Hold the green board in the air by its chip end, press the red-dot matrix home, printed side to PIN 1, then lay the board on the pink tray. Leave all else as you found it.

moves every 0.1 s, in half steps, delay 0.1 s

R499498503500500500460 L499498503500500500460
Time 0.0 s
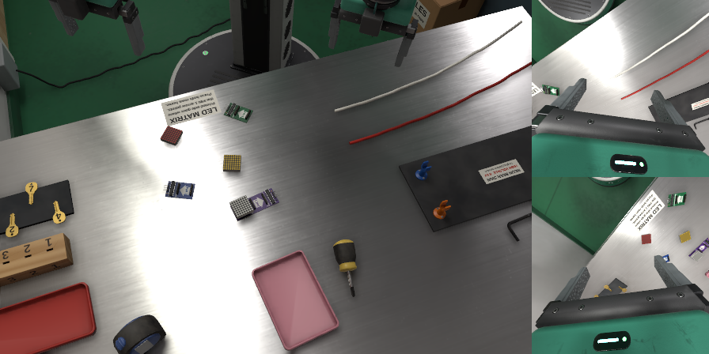C562 R436652390501600500594499466110e370612454 L543674402499600501594501465110e626638440

R493500494498498494460 L490502502500508500460
R484504483496496486460 L476508499500520500460
R465508463493492473460 L452516494499538498476
R449512439489488457468 L428524489499556498500
R439514426487486449500 L413530484500568500500
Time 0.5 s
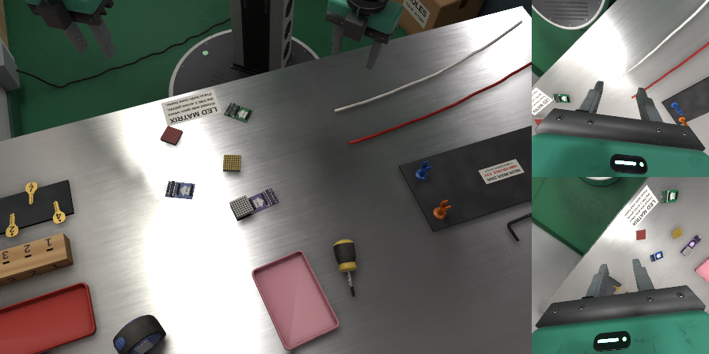C562 R429654381521598495594479472030e362621456 L534678401500600501580500441056e620631433

R439514426487484447500 L409534484500574500500e433444433
R453510439488488455500 L410534486498576501500
R466504460491492469500 L410532488498576501500
R483500479495494483500 L410534488499576503500
L410534486499576503500e412482435
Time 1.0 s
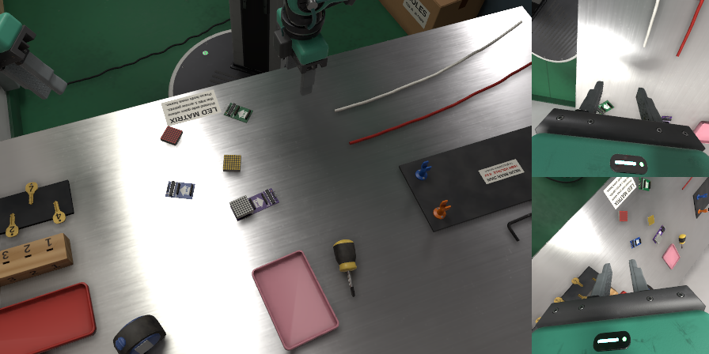C562 R417656366554584491583446485030e357637456 L509688396501600500522500403056e600620414

L411534485500574500500e409488438
R499496503498502501500 L412532487500572500500e413498443
R499498503 L426526488499562503500e427506455
L449516491499542503500e451506471
L472508496499524503500
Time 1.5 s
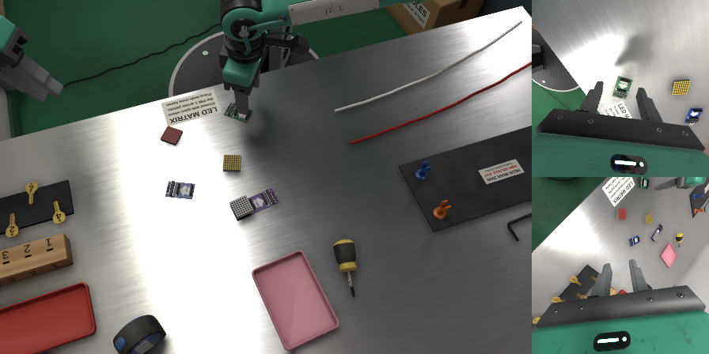C562 R417657366554584490582445485030e356637456 L490695393500600500467501406056e581619403

hold
hold
hold
hold
hold
R500496504 L499496503
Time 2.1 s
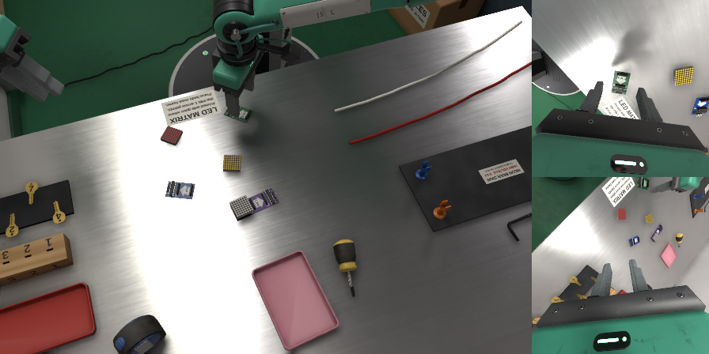C562 R417656366554584490582446485030e356637456 L488696393500600500460500408056e578619401

hold
hold
hold
L501512502
L502528499499500498500
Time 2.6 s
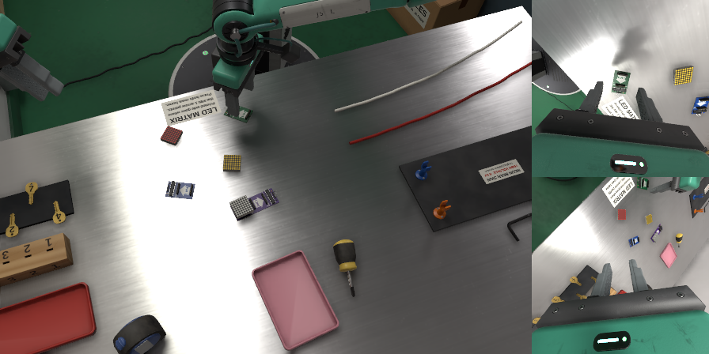C562 R417656367554584490582446485030e356636456 L488697393500600500460500408056e578619401

L502538499
L502538499
L501530502
L501520502
hold
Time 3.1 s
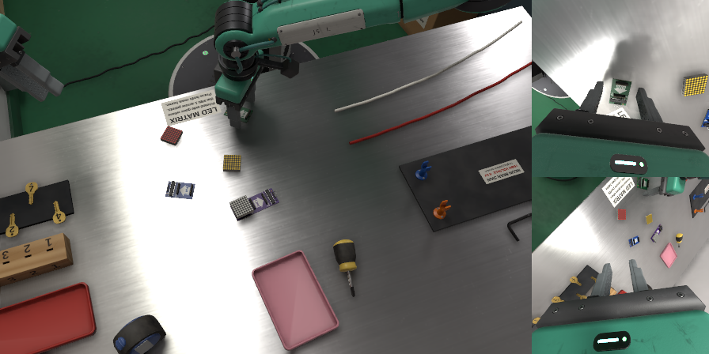C562 R417656367554584490582446485030e356637456 L488706392500600500460500408056e577624399

hold
hold
L499500503500500500460
L499500503500500500460
L501498502500500500460
L501498502500500500490
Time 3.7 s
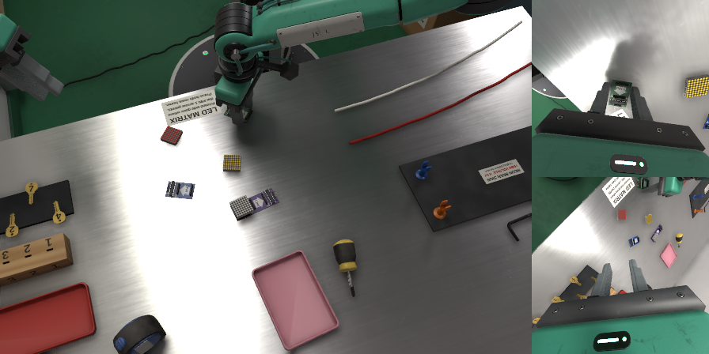C562 R417656367554584490582446485030e356637456 L488707392500600500460500408031e577624399

L501490502500500500490e496492502
L499478503500500500490
L491460499501498502500
L477444492503494507500
L453442481508488514500
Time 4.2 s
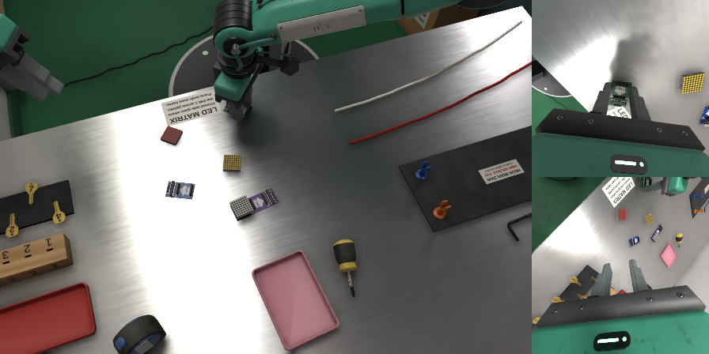C562 R417656367554584490582446485030e356637456 L487700392499600501462500408031e577621400

L425450466514480522500e466498486
L402454456516474528500e455506480
L393458451516472532500e451516477
L390458448515472535500e451520477
R502496504 L387456447514470538500e447522477
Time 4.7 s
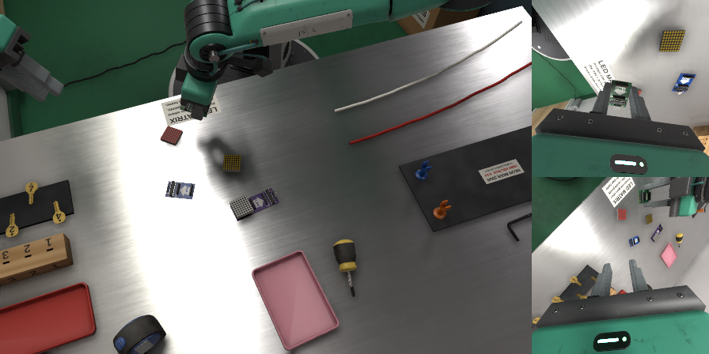C562 R417656366554584490582446485030e356637456 L466689382478597511479506402031e569622396

L390458450513472536500e448524478
L395458451510474535500e448524480
L406460457505478528500
L422462470503484518500
L446468484500490511500
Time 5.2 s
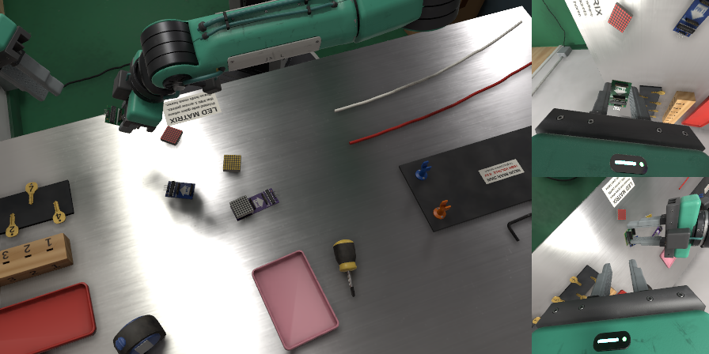C562 R417656367554584490582446485030e356636456 L435677368447584512501515401031e552626391

L467478494
L484488498
L496494500
hold
hold
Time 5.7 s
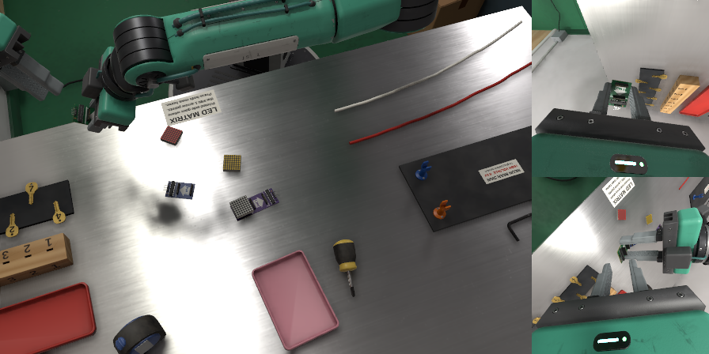C562 R417656367554584490582445485030e356636456 L428673366444582510504515401031e548626391

R503506503498500486500
R507516501495500472500
R508528499492498460500 L499500503
R513532499492498454500e475580519
R514530498494500464500
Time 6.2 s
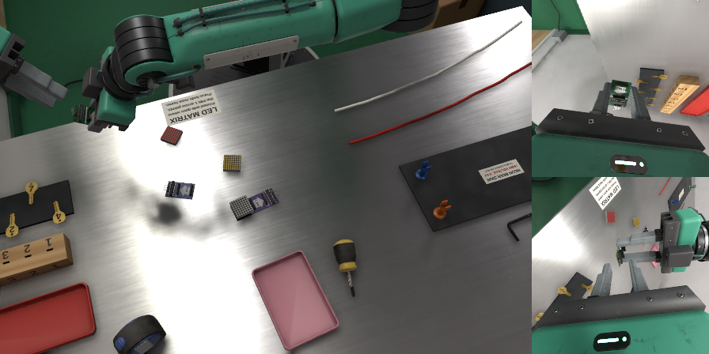C562 R419661366571569487568427488030e352646458 L428673366444582510504515401031e548626391

R519520499496500480500
R525516498498500490500
R525514498
R519512499
R513508501500500500488
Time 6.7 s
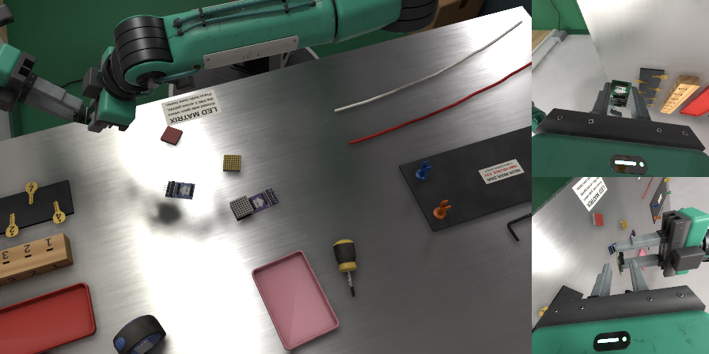C562 R424667365581557485557418490030e351657459 L428673366444582510504515401031e548626391

hold
R503500503
hold
R501498502500500500482
hold
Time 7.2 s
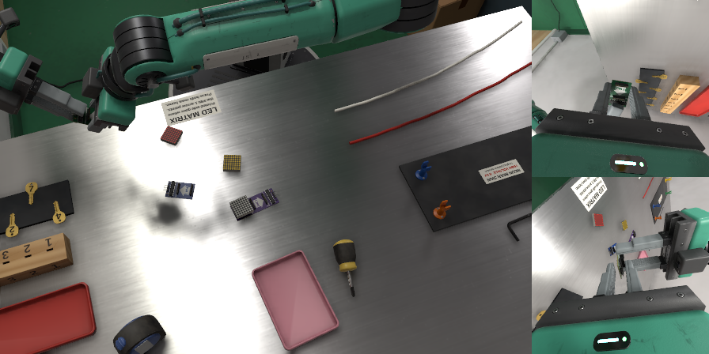C562 R425668365581557485557418490007e351657459 L428673366444582510504515401031e548626391

hold
hold
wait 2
L501498502500500500525
hold
hold
